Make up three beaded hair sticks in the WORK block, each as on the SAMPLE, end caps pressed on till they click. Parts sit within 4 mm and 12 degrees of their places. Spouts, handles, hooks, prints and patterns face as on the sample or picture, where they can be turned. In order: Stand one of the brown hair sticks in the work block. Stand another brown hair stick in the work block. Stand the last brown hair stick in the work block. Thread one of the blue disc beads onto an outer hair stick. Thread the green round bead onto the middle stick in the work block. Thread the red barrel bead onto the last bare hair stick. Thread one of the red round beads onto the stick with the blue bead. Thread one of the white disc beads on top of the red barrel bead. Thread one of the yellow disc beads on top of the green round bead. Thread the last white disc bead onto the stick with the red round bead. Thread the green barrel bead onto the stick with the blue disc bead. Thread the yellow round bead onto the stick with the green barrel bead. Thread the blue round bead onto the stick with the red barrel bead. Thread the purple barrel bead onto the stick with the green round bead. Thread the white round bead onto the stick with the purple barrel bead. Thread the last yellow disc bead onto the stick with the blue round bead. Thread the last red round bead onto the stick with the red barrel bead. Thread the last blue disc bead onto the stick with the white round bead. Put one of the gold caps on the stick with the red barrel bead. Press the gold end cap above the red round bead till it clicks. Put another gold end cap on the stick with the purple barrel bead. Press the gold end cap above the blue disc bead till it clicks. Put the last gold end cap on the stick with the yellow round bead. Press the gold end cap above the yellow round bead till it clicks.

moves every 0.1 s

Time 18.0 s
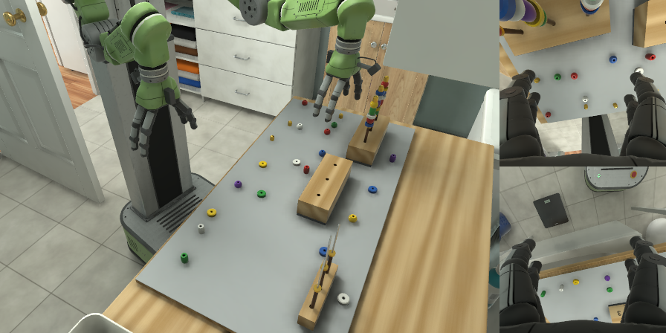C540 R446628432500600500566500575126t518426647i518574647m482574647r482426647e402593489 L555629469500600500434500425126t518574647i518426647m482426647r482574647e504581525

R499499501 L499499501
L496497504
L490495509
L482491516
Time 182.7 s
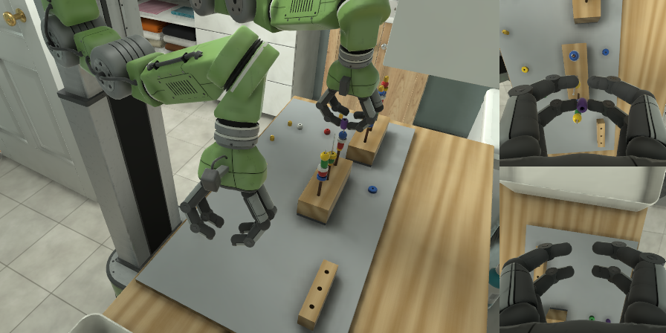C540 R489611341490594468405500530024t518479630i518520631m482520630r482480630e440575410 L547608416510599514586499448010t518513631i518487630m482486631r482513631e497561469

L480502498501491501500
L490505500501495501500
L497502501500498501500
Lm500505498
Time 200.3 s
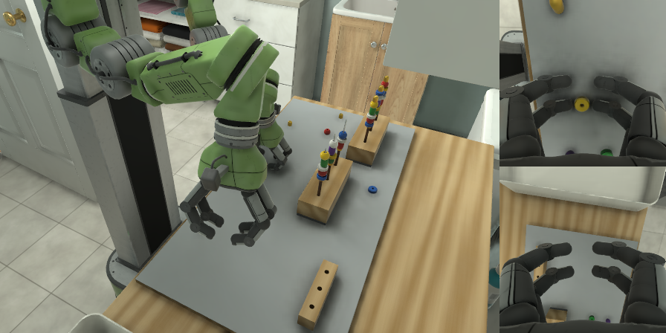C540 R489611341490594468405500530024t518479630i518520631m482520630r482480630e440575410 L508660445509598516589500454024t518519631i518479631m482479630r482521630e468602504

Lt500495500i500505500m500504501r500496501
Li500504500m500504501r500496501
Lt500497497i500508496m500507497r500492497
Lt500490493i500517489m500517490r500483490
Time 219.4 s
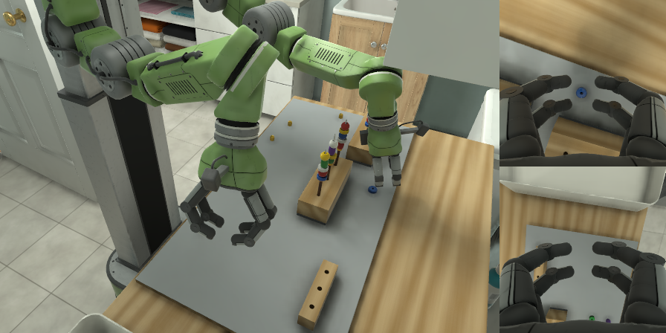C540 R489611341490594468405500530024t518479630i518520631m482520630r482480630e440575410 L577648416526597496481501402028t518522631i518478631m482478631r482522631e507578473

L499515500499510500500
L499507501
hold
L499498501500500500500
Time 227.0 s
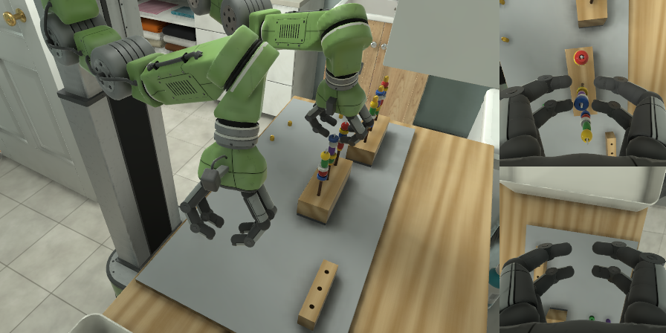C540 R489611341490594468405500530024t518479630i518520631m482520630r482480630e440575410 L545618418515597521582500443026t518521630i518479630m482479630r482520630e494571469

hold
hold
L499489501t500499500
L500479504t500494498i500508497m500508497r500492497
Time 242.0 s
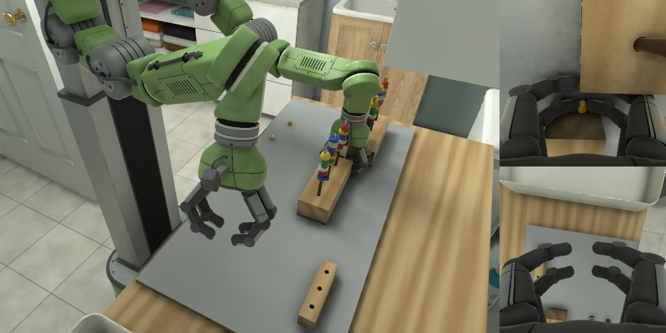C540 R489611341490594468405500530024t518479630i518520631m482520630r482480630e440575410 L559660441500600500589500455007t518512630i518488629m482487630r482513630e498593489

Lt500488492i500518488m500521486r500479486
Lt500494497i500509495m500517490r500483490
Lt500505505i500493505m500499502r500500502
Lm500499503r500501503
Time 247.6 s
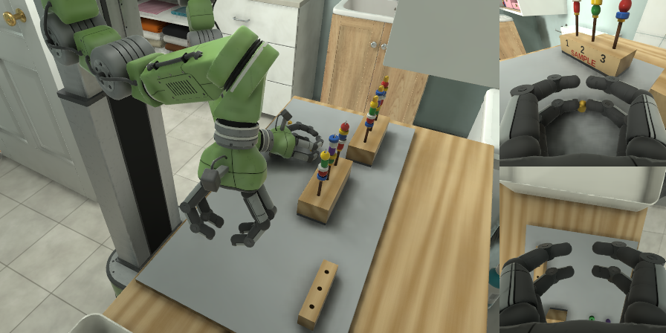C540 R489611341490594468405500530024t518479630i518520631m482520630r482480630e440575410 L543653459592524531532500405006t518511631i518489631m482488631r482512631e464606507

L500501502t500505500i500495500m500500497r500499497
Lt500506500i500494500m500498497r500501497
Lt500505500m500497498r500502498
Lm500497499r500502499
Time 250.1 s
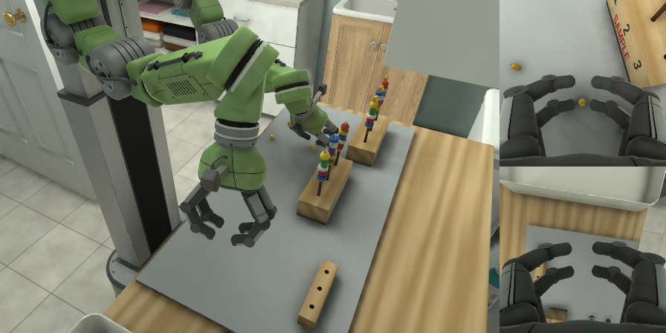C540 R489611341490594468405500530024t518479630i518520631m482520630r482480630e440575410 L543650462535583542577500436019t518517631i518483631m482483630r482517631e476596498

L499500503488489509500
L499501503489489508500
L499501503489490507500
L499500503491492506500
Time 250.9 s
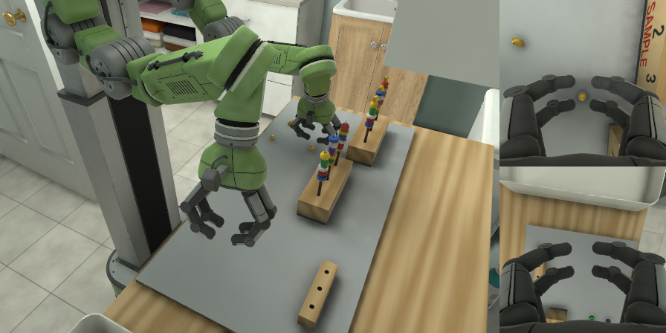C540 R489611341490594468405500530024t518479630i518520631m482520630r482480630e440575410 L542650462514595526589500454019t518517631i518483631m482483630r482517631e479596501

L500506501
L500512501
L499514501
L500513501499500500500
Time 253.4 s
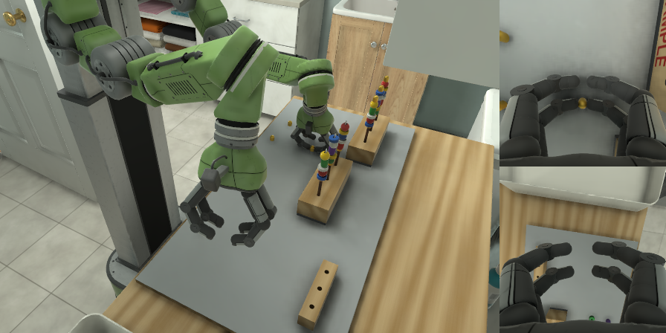C540 R489611341490594468405500530024t518479630i518520631m482520630r482480630e440575410 L542658463513596526589500454007t518512631i518489631m482487632r482513632e479599501

L499477501m500503499
L499471501m500503498r500497498
L499462499
L500455497m500504498r500497498
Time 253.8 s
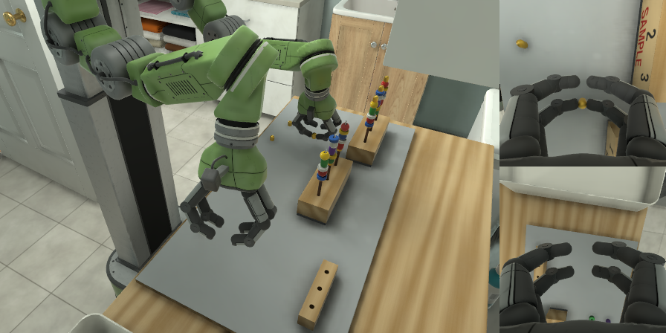C540 R489611341490594468405500530024t518479630i518520631m482520630r482480630e440575410 L542645462514596525589500454007t518512631i518489631m482487632r482513632e479594501

L502451491m500504498r500496498
L504451485
L507455478m500504498r500496498
L508459472m500504497r500496497
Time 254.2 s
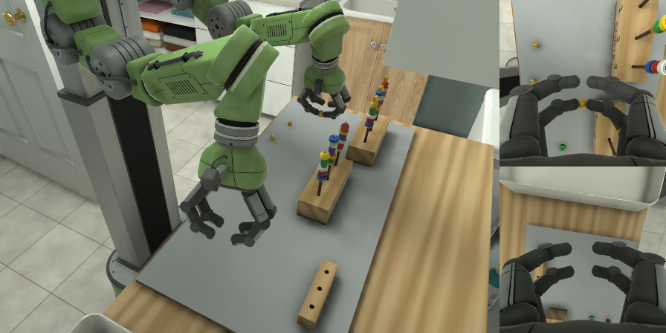C540 R489611341490594468405500530024t518479630i518520631m482520630r482480630e440575410 L544625456514596526589500454007t518512631i518489631m482487631r482513631e484582495

L509464466
L511469462r500495497
L511474460
L511479461m500505498
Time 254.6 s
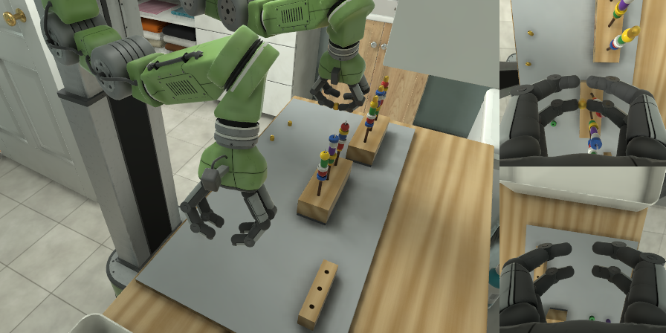C540 R489611341490594468405500530024t518479630i518520631m482520630r482480630e440575410 L549611439513596526589500454007t518512631i518489631m482488631r482512630e493569481

L508490470
L505499481r500495498
L502503492
hold
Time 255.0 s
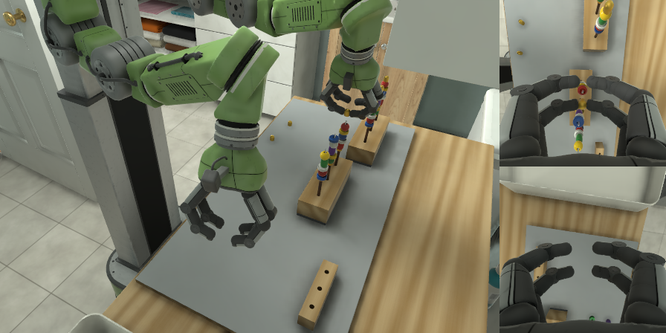C540 R489611341490594468405500530024t518479630i518520631m482520630r482480630e440575410 L552609429513595527589501454007t518512631i518489631m482488631r482512631e497565473

hold
Lr500494498
hold
L500500502m500506498
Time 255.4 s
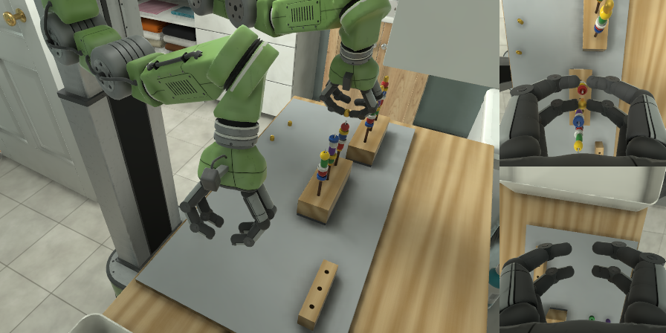C540 R489611341490594468405500530024t518479630i518520631m482520630r482480630e440575410 L552609429514596526589500454007t518512631i518489631m482487631r482512631e497566473

L501503504m500506497
L502506507
L502507507r500494497e501503502
L501506506e500501502
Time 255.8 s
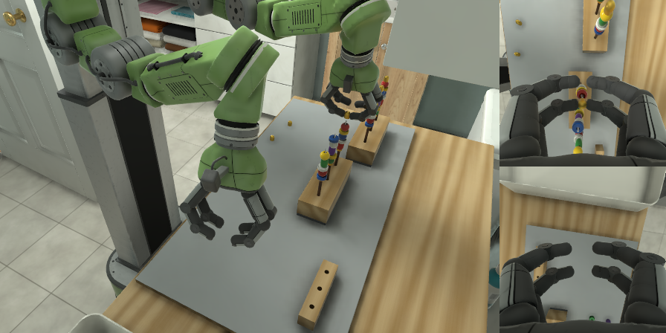C540 R489611341490594468405500530024t518479630i518520631m482520630r482480630e440575410 L553612431513596526589500454007t518512631i518489631m482488631r482512631e497567474

L500505504m500507497e500502500
L499505502e501504499
L499505501e501504499
L500505501e501503500
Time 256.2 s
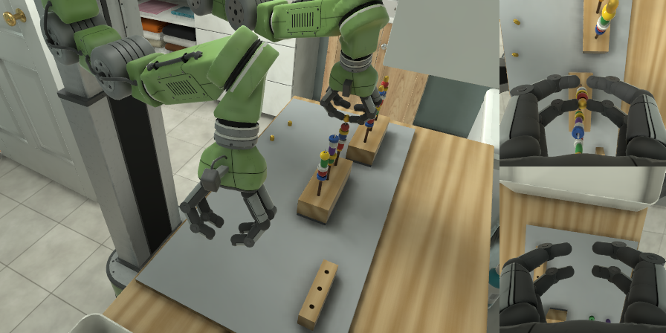C540 R489611341490594468405500530024t518479630i518520631m482520630r482480630e440575410 L553614432514596526589500454007t518512631i518489631m482488631r482512631e497569475

hold
L499500502
Lr500493496
Lm500507496
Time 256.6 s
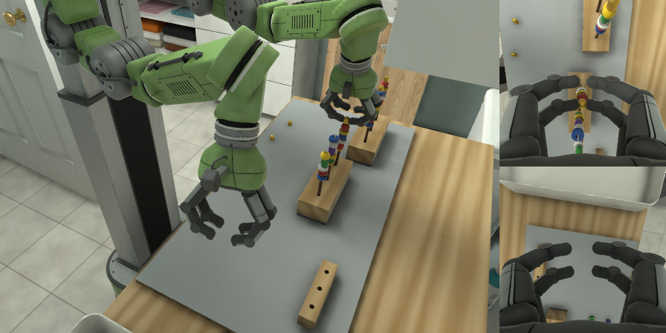C540 R489611341490594468405500530024t518479630i518520631m482520630r482480630e440575410 L553615431514596526589500454007t518512631i518489631m482488631r482512631e497569475

hold
hold
Lt500505500i500495500m500502497r500499497
Lm500501497
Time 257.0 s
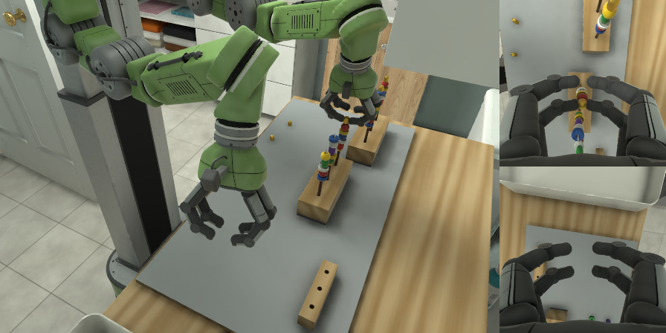C540 R489611341490594468405500530024t518479630i518520631m482520630r482480630e440575410 L553615431514596526589500454009t518513631i518488631m482488630r482512630e497569475

Lm500500497r500500497
Lm500500498r500500498
Lm500499499r500501499
Lm500499500r500501500
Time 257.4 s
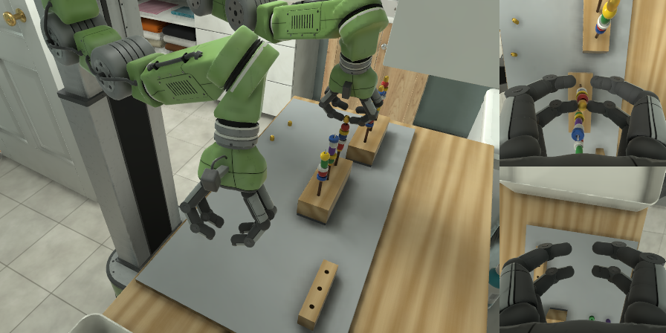C540 R489611341490594468405500530024t518479630i518520631m482520630r482480630e440575410 L553615431514596526589500454017t518517631i518484631m482487628r482514628e497569475

Lm500498501r500501501
Lm500498502r500502502
Lm500498502r500502502
hold
Lm500499501r500501501
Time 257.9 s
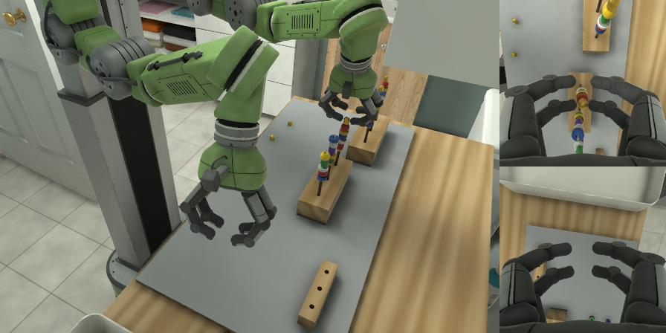C540 R489611341490594468405500530024t518479630i518520631m482520630r482480630e440575410 L553615431514596526589500454017t518517631i518484631m482484630r482516631e497569475

hold
hold
L499499502
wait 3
L500494502499500501500
L500490502498500501500
L500492502496500502500
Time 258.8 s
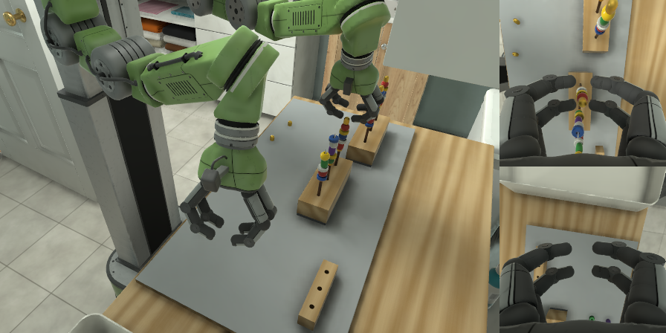C540 R489611341490594468405500530024t518479630i518520631m482520630r482480630e440575410 L553613432513596525589500454017t518517631i518484631m482484630r482516631e497568475

L499496502494500503500
L499496502493500503500e503500506
L499496502493500504500e503498506
L500497502493500504500e504500506
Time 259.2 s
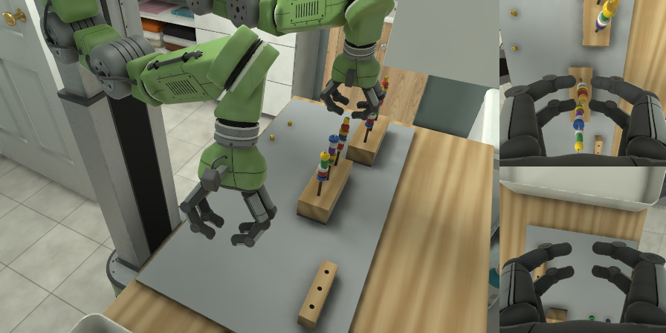C540 R489611341490594468405500530024t518479630i518520631m482520630r482480630e440575410 L553611431508599515589500454017t518517631i518484631m482484630r482516631e498568478

L500497502493500503500
L500497502493500503500
L499497501493500504500
L499497501494500504500
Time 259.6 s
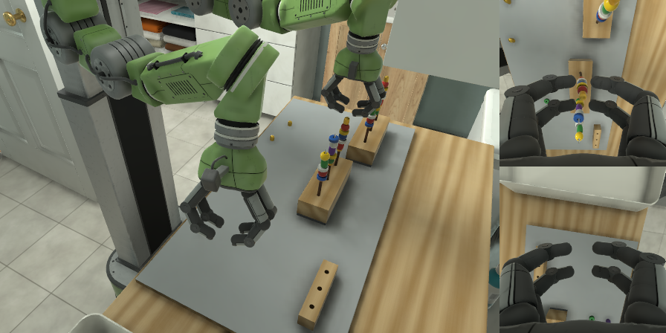C540 R489611341490594468405500530024t518479630i518520631m482520630r482480630e440575410 L553610431503600505589500454017t518517631i518484631m482484630r482516631e499569481

L499498502495500503500
hold
hold
L499499501499500500500
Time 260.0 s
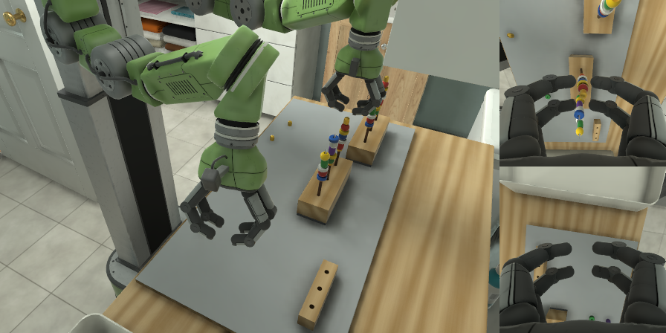C540 R489611341490594468405500530024t518479630i518520631m482520630r482480630e440575410 L553610431500600501589500454017t518517631i518484631m482484630r482516631e499570482

hold
hold
L500500500t500497500i500503500m500503500r500497500
Lt500494500i500505500m500505500r500495500
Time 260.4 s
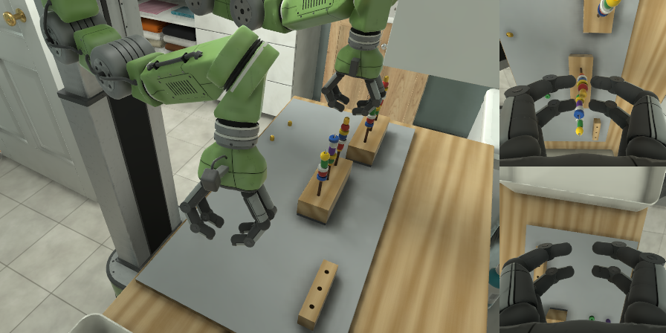C540 R489611341490594468405500530024t518479630i518520631m482520630r482480630e440575410 L553610431500600500589500454016t518516631i518484631m482484631r482516631e499570482

L500501500i500505500m500505500r500495500
L499502501t500496500i500505500m500505500r500495500
L499503502t500497500i500505500m500505500r500495500
L499503502t500497500i500505500m500505500r500495500
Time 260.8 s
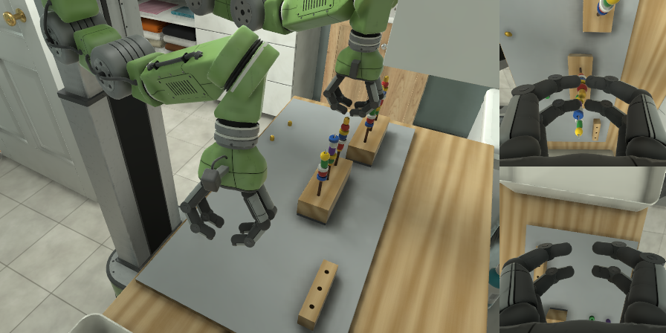C540 R489611341490594468405500530024t518479630i518520631m482520630r482480630e440575410 L553611431500600500589500454004t518510631i518490631m482490631r482510631e499571482

L500502502t500496500i500505500m500505500r500495500
L500503501t500496500i500504500m500504500r500496500
L499505501t500498498i500504498m500504498r500496498
L499508501t500495496i500509495m500508495r500492495
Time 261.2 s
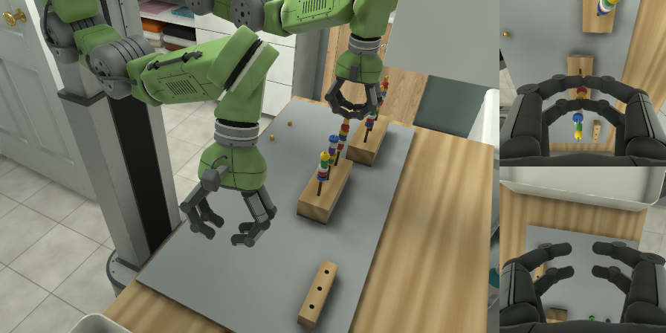C540 R489611341490594468405500530024t518479630i518520631m482520630r482480630e440575410 L553613431500600500589500454000t518507631i518494631m482494631r482507631e499572482

L499508501t500498498i500505497m500505497r500495497
L499509502m500504499r500496499
L499511503
L499513503t500498499i500503498m500503500
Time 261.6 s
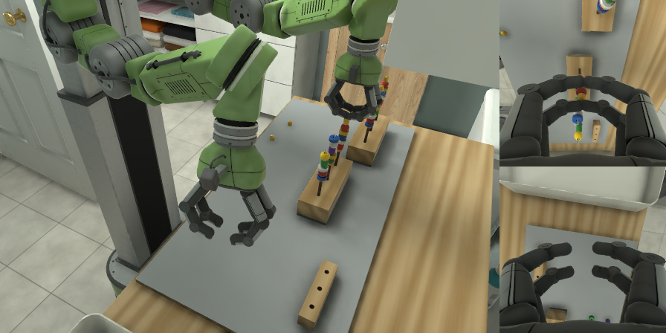C540 R488611341490594468405500530024t518479630i518520631m482520630r482480630e440575410 L553614430501600499589499454000t518507630i518495631m482494629r482506629e499573483

L499513502r500496500
hold
Lt500499499r500497501
Li500503498m500503501r500497501
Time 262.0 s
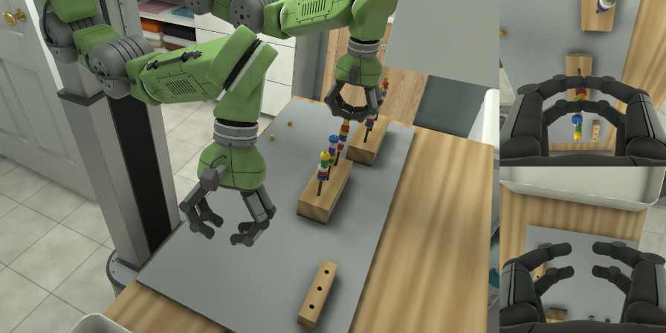C540 R488611341490594468405500530024t518479630i518520631m482520630r482480630e440575410 L553614430501600498589499454000t518507630i518495631m482494628r482506628e500574483

hold
hold
L499509503m500502502
L499506503
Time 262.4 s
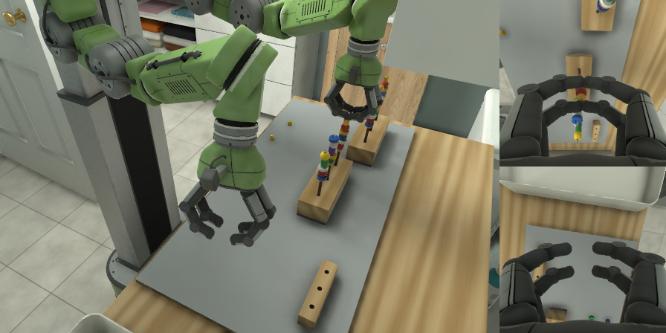C540 R488611341490594468405500530024t518479630i518520631m482520630r482480630e440575410 L553614430500600498589499454000t518508630i518495630m482494627r482506628e500574483

L498502503
L498499502i500502498m500502501
L498496502r500498500
L499493502t500499499
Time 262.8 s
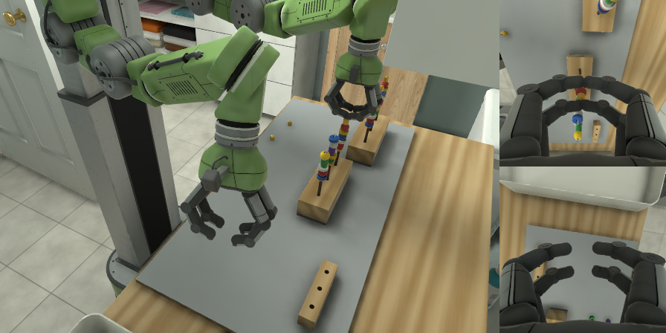C540 R489611341490594468405500530024t518479630i518520631m482520630r482480630e440575410 L553614431500600499589500454000t518507630i518495630m482494630r482506630e499572483

L499492502t500502500i500499500m500499500r500501500
L498493501t500506500i500493500m500493500r500507500
L499494501t500509501i500489501m500489501r500511501
L500495501
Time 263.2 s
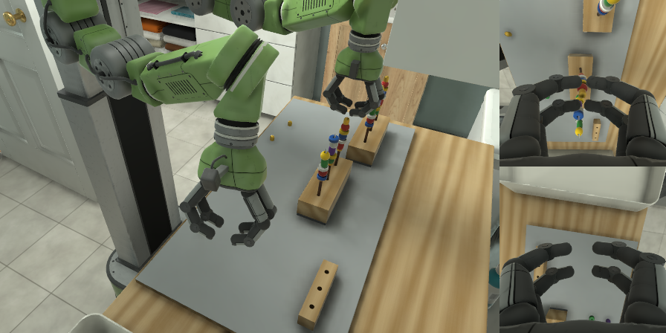C540 R489611341490594468405500530024t518479630i518520631m482520630r482480630e440575410 L553611431500600500589500454008t518513631i518489630m482488630r482512630e499571482

L500497502t500504500i500494500
Lt500501500i500498500m500498500r500502500
hold
Lm500501500r500499500
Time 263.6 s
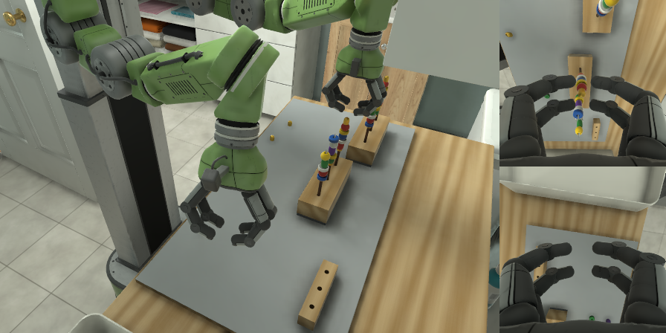C540 R489611341490594468405500530024t518479630i518520631m482520630r482480630e440575410 L553610431500600500589500454018t518517631i518483631m482483631r482517631e500570482

Lt500499500
Li500501500
L499499501m500501500
L498500500t500497500i500503500m500503500r500497500
L495503494t500495500i500505500m500505500r500495500
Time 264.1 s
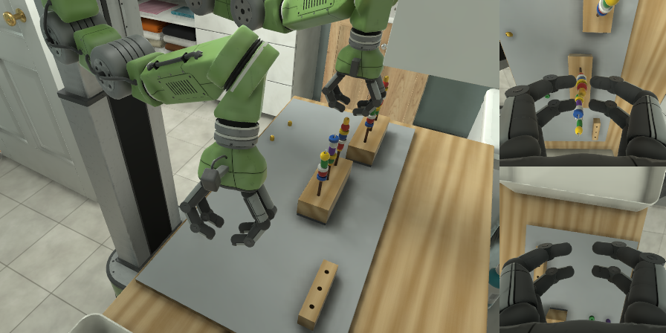C540 R489611341490594468405500530024t518479630i518520631m482520630r482480630e440575410 L553610431500600500589500454015t518515631i518485631m482484631r482516631e499570482

L492505488500503500500i500505500m500505500r500494500
L493503491500518500500t500496500i500504500m500505500
L497501497500534500500t500496497i500508495m500508495r500491495
L499500501500541500500t500499500i500501500m500502500r500499500
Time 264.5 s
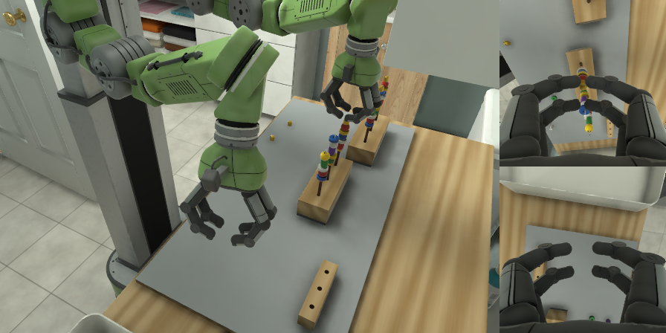C540 R489611341490594468405500530024t518479630i518520631m482520630r482480630e440575410 L551612427500600500573500432003t518510630i518491630m482491630r482509630e499570480

L500499502500542500500t500497498i500506497m500506497r500494497
L499499502499542500500t500501501i500498502m500498502r500502502
L499500502499539500500
L499505502500524500500t500501501
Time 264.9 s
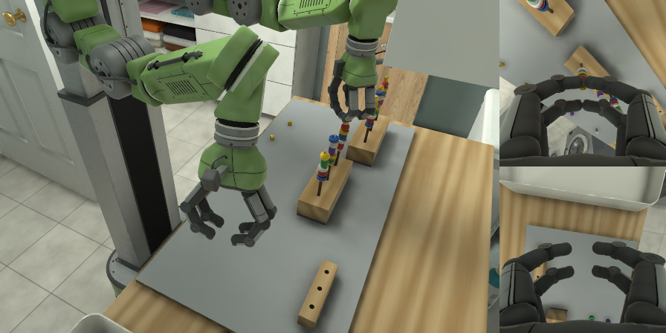C540 R489611341490594468405500530024t518479630i518520631m482520630r482480630e440575410 L551612427500600500520500402001t518509630i518492630m482492630r482508630e498566481

L497510501
L497511501500501500500r500501500
L497508501
L497504501
